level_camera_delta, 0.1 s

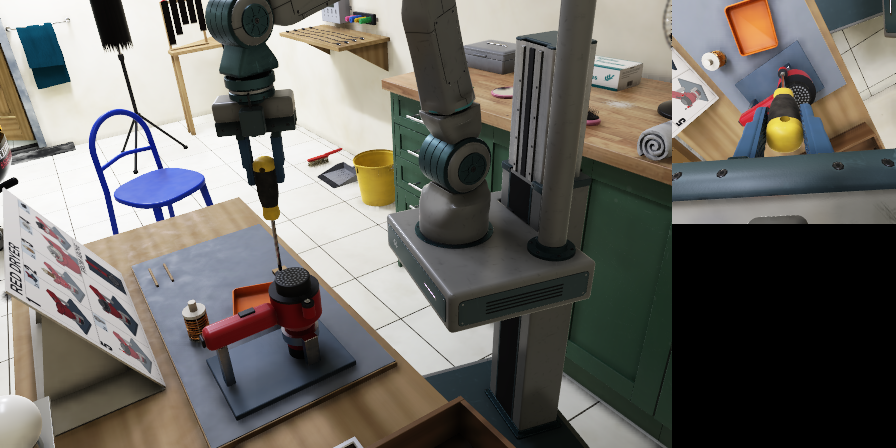R -135 319 758, 0 100 1, 100 0 1, 32. Base. Camera 647, -4 48 88, 100 9 0

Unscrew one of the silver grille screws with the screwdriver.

R500502501500436499491 B500500500
